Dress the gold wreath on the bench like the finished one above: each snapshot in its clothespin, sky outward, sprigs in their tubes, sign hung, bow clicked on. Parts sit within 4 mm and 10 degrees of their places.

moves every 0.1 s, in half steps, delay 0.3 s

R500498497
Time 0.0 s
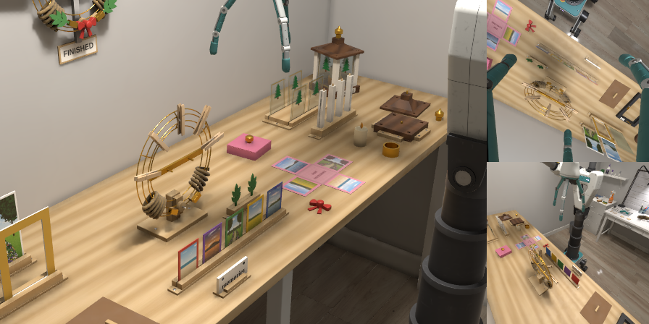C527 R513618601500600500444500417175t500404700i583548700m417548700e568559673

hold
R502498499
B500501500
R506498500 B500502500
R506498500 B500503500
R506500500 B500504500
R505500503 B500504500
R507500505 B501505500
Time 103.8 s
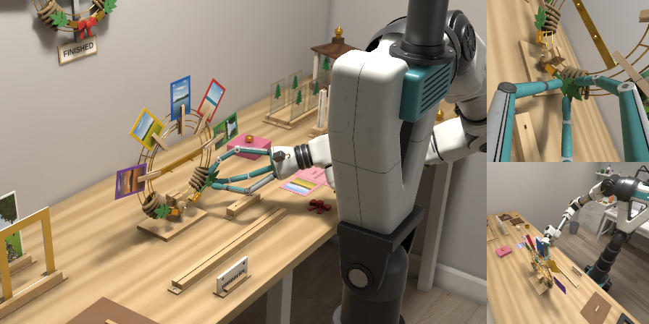C527 R488711639405531500489464592027t500483698i519509699m480509699e630653598

R491498492
R488500492499494496500
R488502489497492497500
R488504489497492497500
R489504488499494498500
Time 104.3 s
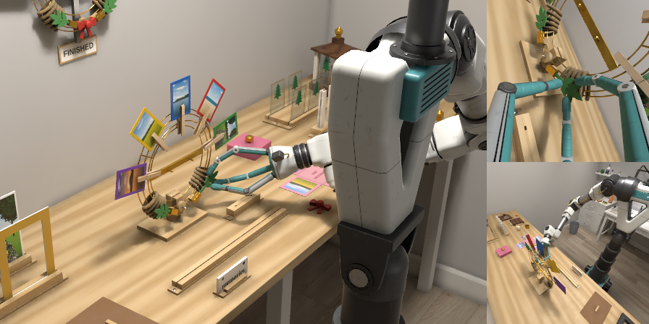C527 R487711639405532499487464592027t500483698i519509699m480509699e630653600

R492504491500496497500
R495502491
hold
hold
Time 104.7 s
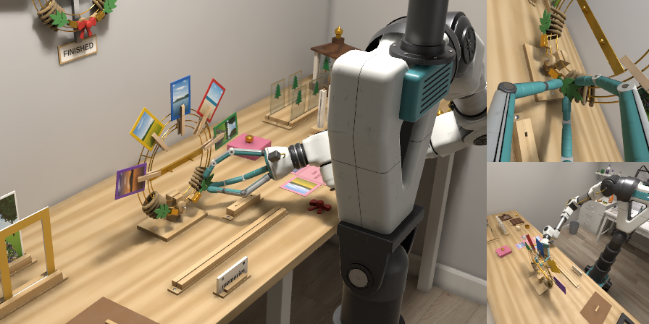C527 R485713637406533495483465592027t500483698i519509699m480509699e628651603

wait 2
R500498494i495499499
R501498492t500497501i498500500m503501500
R502500490t500492501i502503500m498504500
R502500490t500494501i501502500m499502500
Rt500491500i506505500m494504500
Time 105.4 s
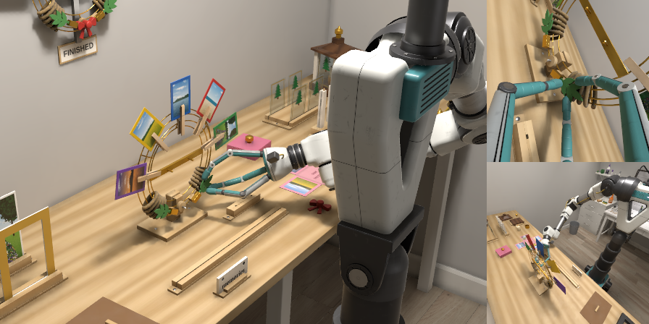C527 R485713636406534494482465592027t500483698i519509699m480509699e627651603

Ri507504500m494504500
Ri505503500
R502498496i501500500m499501500
R517498485
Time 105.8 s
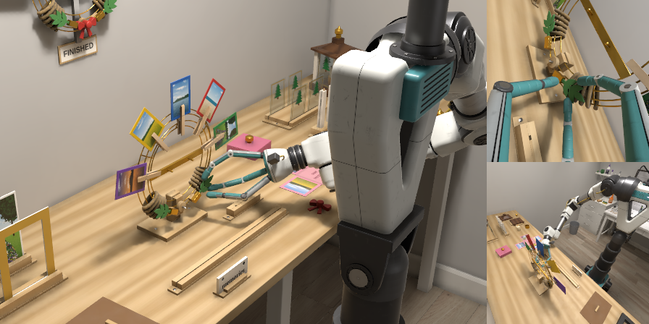C527 R485714635406534494482465592038t500475700i522513699m478512700e627651603

R532496472t500496500i502501500m498501500
R550492451503500497500t500491500i507505500m493504500
R557488431510500494500t500486500i512507500m488507500
R553482409521500487500t500484500i515508500m486508500
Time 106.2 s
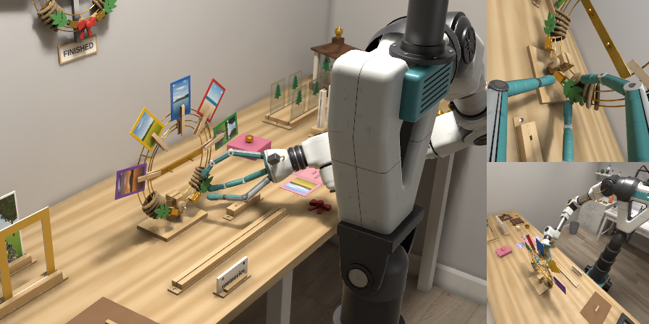C527 R486714635406534494482465592047t500471699i526515699m474515700e628651602

R543474391531500481500t500483500i515509500m485509500
R535468379537500475500t500483500i515509500m485509500
R531464377539500474500t500484500i515509500m485509500
R527466386537500475500t500484500i515508500m485508500e531450508
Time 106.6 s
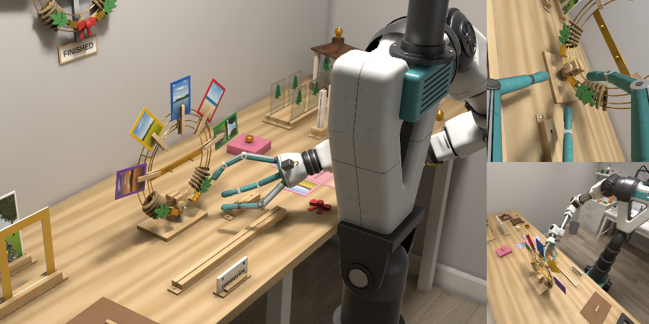C527 R494713625407537496481461590076t500455699i538522699m462522700e638648597

R522470398533500479500e516458518
R518476423527500485500
R511482445519500489500
R506488468
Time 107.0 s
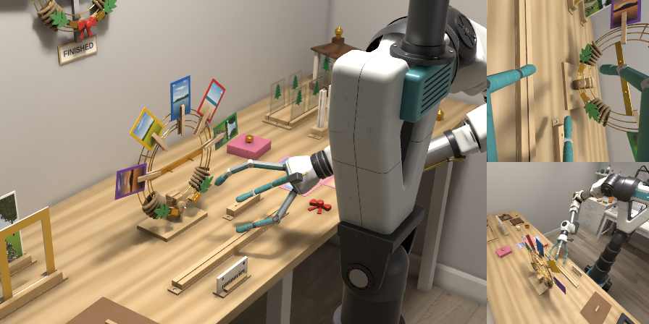C527 R501709606414550506474446580121t500433700i558533700m442534700e646640595

hold
hold
hold
hold
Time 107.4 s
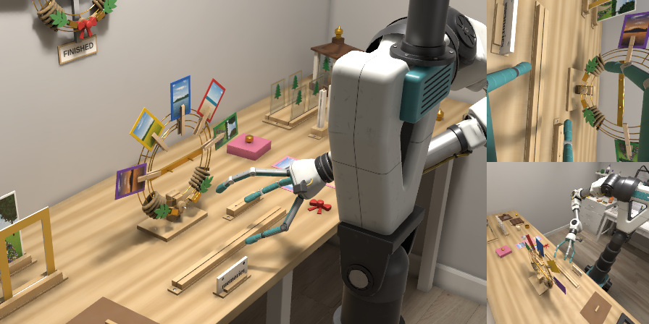C527 R504706596418556513470438573131t500428699i562536700m438536700e647636598

hold
R499500498
R496500498
R496500498
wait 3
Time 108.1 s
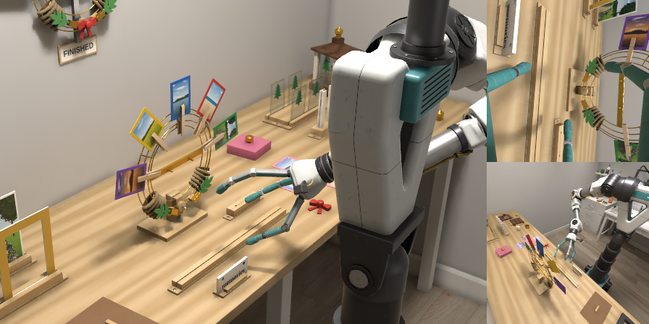C527 R504706595418556513470438573131t500428699i562536700m438536700e646636598

R499500498
Re502496493
R499500498e502494487
Re503492479
Re503490473
Re502488469
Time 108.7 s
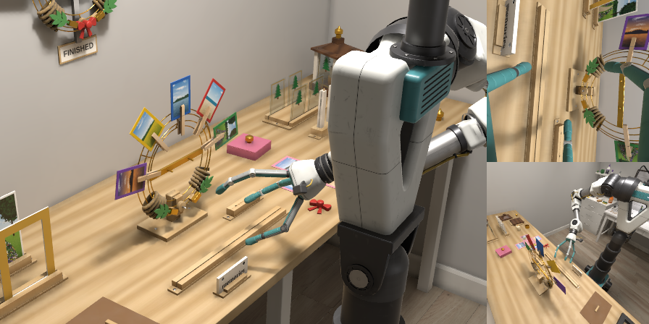C527 R503706596418556513470438573131t500428699i562536700m438536700e646636598

Re499486469
Re499486469
Re499488472
R500498497e500488476
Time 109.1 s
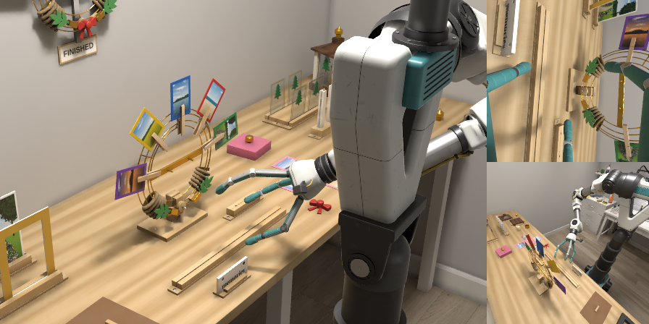C527 R503706596418556513470438573131t500428699i562536700m438536700e646635595

Re501490483
hold
hold
hold
